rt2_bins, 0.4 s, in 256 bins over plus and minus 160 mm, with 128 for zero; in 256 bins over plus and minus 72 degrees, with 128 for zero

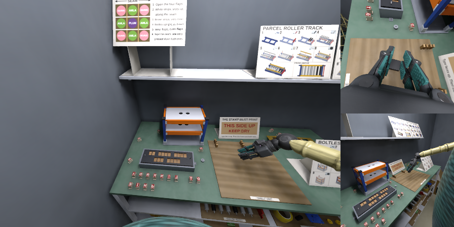R 628 -425 161, 15 63 -76, 96 -28 -4, 26. Base. Camera 137 -6 807, 81 9 -58, 10 -100 -1

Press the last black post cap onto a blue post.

0 202 175 173 122 127 97 225 128 128 128
